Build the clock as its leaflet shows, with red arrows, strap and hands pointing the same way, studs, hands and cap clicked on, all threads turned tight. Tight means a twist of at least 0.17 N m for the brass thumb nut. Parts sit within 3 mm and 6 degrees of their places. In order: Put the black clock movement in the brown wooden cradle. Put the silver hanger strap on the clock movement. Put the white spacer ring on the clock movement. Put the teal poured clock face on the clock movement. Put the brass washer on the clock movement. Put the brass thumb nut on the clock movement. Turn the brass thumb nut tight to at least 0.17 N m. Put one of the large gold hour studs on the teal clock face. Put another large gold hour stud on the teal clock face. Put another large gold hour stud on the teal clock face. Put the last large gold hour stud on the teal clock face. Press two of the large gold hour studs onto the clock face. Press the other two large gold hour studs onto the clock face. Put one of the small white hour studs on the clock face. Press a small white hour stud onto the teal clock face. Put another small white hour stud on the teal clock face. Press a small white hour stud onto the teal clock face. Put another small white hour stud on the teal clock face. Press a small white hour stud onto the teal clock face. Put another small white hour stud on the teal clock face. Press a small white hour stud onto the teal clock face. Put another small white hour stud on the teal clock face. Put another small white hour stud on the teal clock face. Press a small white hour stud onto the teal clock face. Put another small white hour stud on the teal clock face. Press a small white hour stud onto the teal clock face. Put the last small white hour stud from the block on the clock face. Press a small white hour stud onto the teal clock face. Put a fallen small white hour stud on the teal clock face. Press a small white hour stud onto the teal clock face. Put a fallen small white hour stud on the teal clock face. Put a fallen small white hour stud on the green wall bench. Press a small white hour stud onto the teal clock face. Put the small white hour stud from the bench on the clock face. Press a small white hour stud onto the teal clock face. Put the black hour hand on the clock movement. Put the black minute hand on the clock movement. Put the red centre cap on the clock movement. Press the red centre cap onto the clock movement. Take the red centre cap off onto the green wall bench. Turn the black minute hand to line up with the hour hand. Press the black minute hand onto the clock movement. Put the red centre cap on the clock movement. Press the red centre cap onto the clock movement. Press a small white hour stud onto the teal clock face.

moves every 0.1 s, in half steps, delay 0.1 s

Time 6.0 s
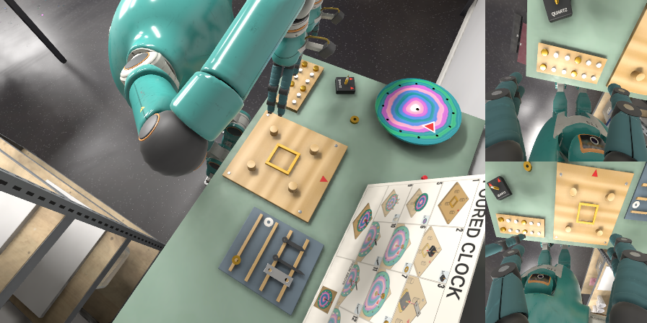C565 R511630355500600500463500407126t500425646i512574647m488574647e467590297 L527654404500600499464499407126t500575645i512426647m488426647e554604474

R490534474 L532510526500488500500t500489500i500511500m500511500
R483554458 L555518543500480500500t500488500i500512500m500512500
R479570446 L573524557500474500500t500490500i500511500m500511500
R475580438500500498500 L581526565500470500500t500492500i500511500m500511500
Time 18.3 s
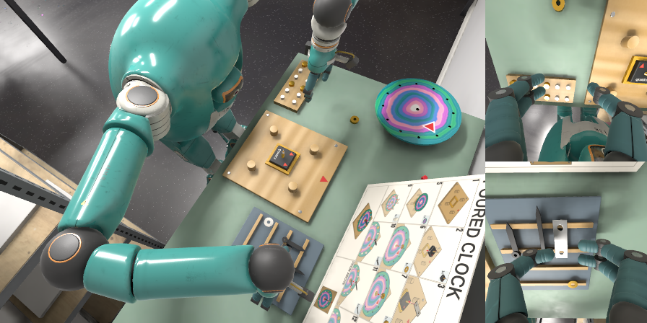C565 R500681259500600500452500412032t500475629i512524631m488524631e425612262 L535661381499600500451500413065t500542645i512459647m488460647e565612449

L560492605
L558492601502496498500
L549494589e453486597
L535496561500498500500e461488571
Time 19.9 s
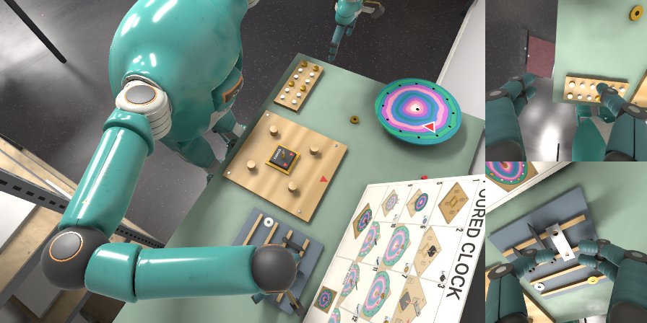C565 R501681259500600500415500448032t500475629i512524631m488524631e426611262 L553658413500600500454500411101t500560646i512442647m488442647e552611487

R506502500502600502500
R506502500502602500500
R506500500500602500500
R506500498500600500500
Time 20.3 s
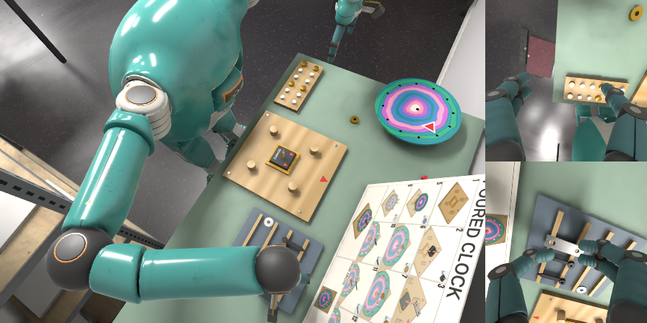C565 R502682259500600500402500520032t500475629i512524631m488524631e428612262 L553658413500600500454500411110t500564646i512437647m488437647e552611487

R506500498502600500500e508496500
R506500500502600500500
R506500500502602500500
R504504500502602500500
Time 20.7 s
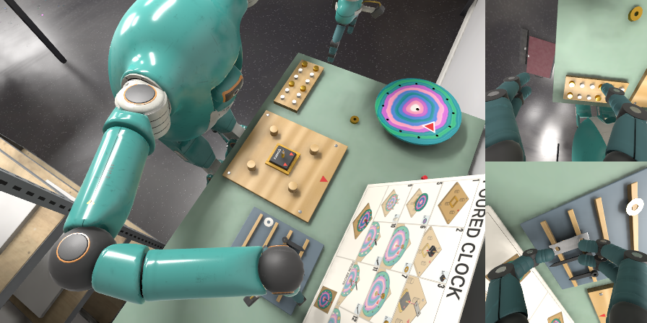C565 R503682258500600500442500581032t500475629i512524631m488524631e429611262 L553658413500600500454500411110t500564646i512437647m488437646e552610487

R506500500502602500500
R506500500502600500500e508494502
R506500500500598502500
R506500500500586502500
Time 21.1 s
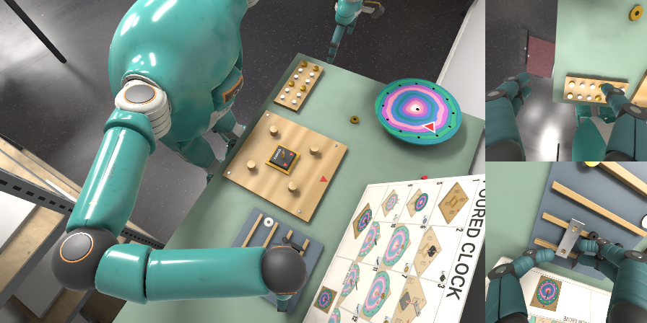C565 R505682258500600500514500599032t500475629i512524631m488524631e430611262 L553658413500600500454500411110t500564646i512437647m488437646e552610487

R504500500502568500500
R500502498502540500500
R500500500
hold
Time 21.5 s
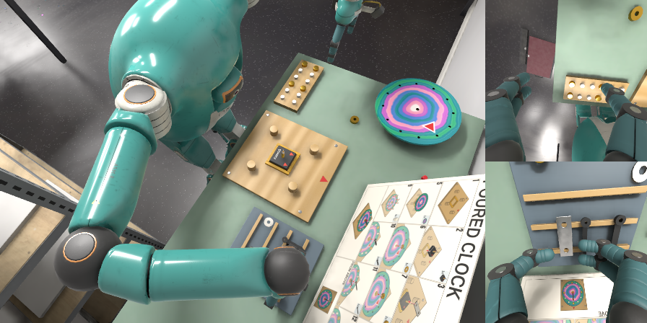C565 R505682258499600501552500585032t500475629i512524631m488524631e431611262 L553658413500600500454500411110t500564646i512437647m488437646e552610487

hold
hold
R504510496498496498500
R508520496498494498500
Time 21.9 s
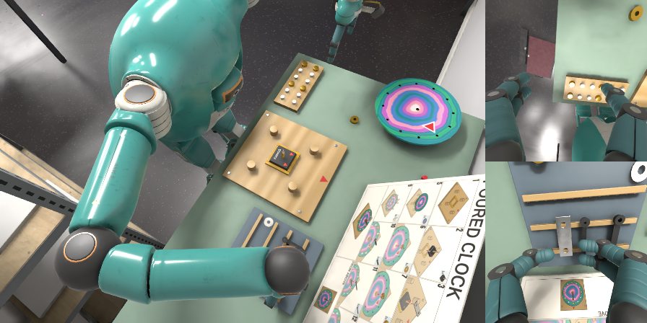C565 R506682258500600500552500585032t500475629i512524631m488524631e432611262 L553658413500600500454500411110t500564646i512437647m488437646e552610487

R508524498
R504520498
hold
hold
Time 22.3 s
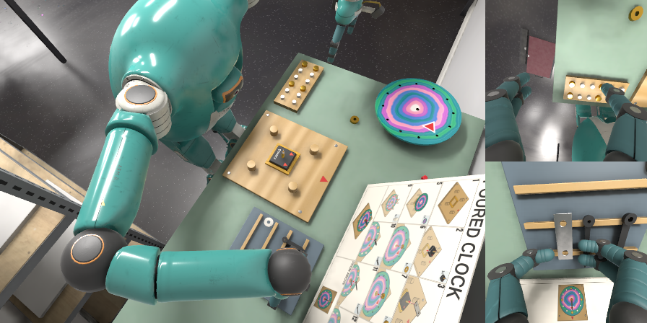C565 R507686258500600500550500587032t500475629i512524630m488524630e433613261 L553658413500600500454500411110t500564646i512437647m488437646e552611487

Rt500504500i500496500m500496500
Rt500505500m500495500
R500502500i500495500m500495500
Rt500503500i500496500m500495500
Rt500502500i500496500m500495500
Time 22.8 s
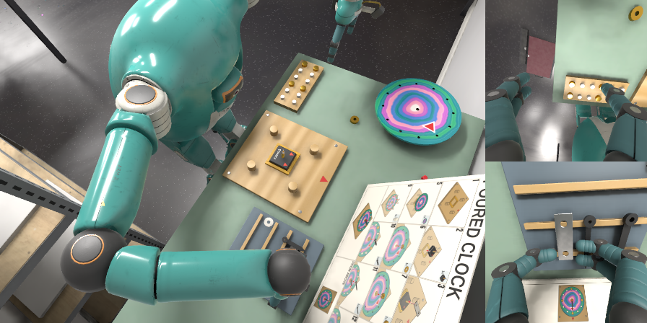C565 R507687258500600500550500587024t500479629i512520630m488520630e433613261 L553658413500600500454500411110t500564646i512437647m488437646e552611487

Rt500502500i500496500m500495500
Rt500503500i500496500m500495500
R500500500t500504500i500496500m500495500
Rt500499500i500496501m500499500
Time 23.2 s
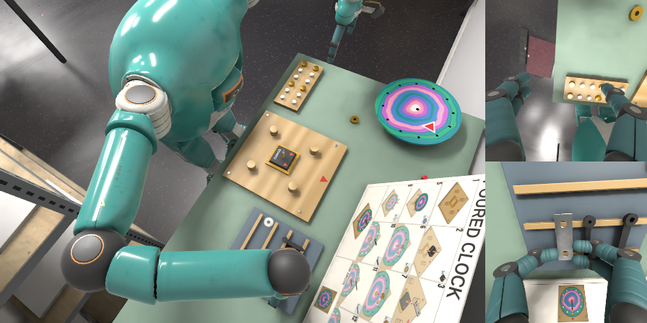C565 R507687258500600500550500587017t500481630i512516630m488515631e433613261 L553658413500600500454500411110t500564646i512437647m488437646e552611487

Rt500501499i500499500
Rt500503498i500499499m500497498
Ri500499498
R500500500t500505498i500498499m500496499
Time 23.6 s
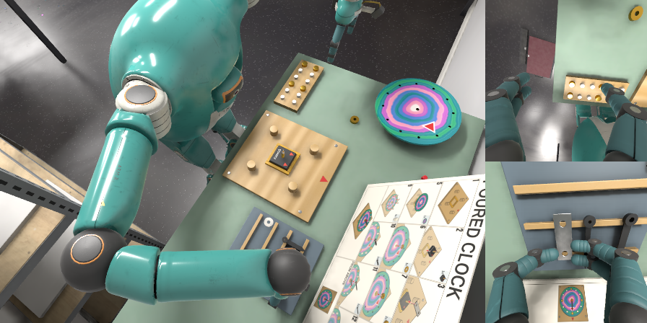C565 R507687258500600500550500587016t500481630i512514631m488514631e433613261 L553658413500600500454500411110t500564646i512437647m488437646e552611487

R500492500
R500482502500498500500
R500474512500486500500m500496498
R500472526500470500500
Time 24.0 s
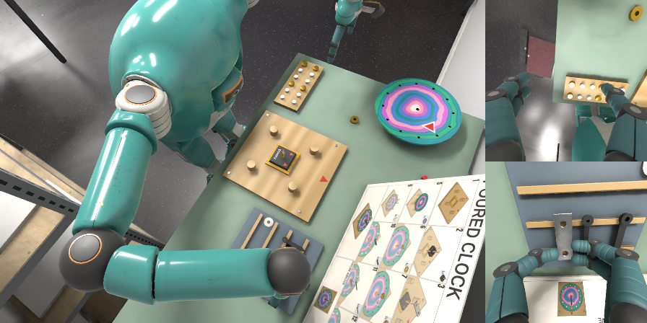C565 R507684258500600500548500587016t500482630i512515631m488514632e433612261 L553658413500600500454500411110t500564646i512437647m488437646e552611487

R503476544500450500500
R503484558500432502500
R503488564498424502500e510492502
R503490566498422500500e510492502
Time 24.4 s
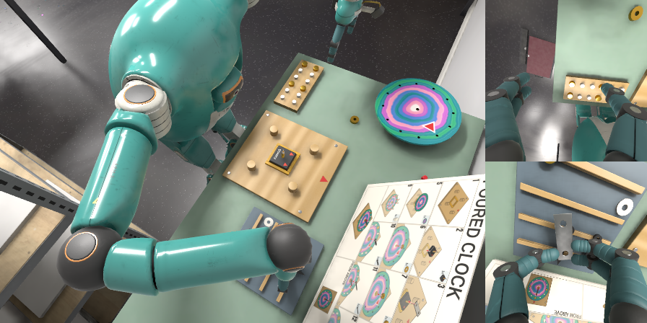C565 R507680268500600500509500600016t500482630i512515631m488514632e433611262 L553658413500600500454500411110t500564646i512437647m488437646e552610487

R503490566500424500500e512492502
R501490566500424502500
R501488564500424502500
R503490564500422502500
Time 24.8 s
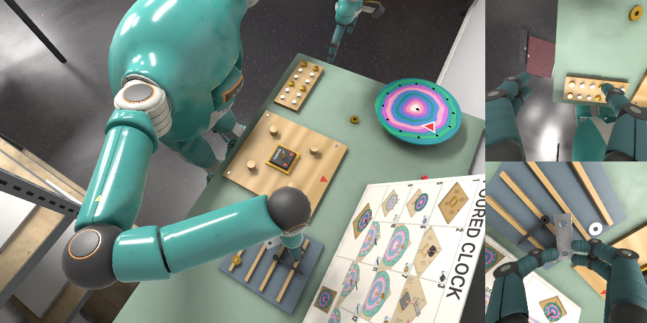C565 R507677282499600499453501588016t500482630i512515631m488514632e435609262 L553658413500600500454500411110t500564646i512437647m488437646e552610487

R503490564500424500500t500504498i500497498
R503490566502424500500
R501488564502424502500e532494506
R501488566500424502500e536490507
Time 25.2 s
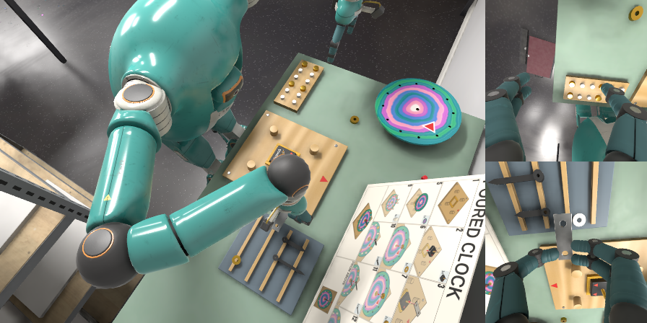C565 R508675296499600500412499548016t500482630i512514631m488514631e441610262 L553658413500600500454500411110t500564646i512437647m488437646e552610487

R503490566500424500500e536492507
R503490564502422500500e540496509
R503488564502422500500e542496511
R503488566500424500500
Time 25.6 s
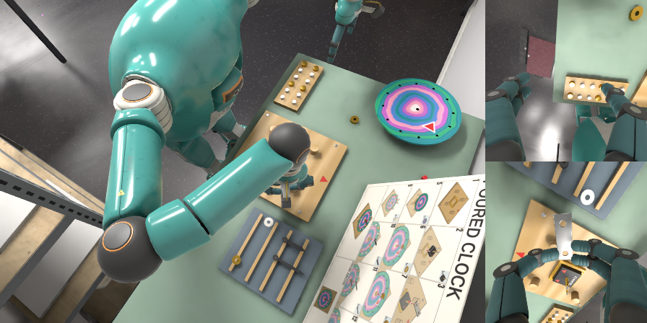C565 R509672310499600499400499492016t500482630i512514631m488514631e449608264 L553658413500600500454500411110t500564646i512437647m488437646e552610487

R501490566500424500500
R503490564502424500500
R503492564502424502500
R501496562502428502500e550496521
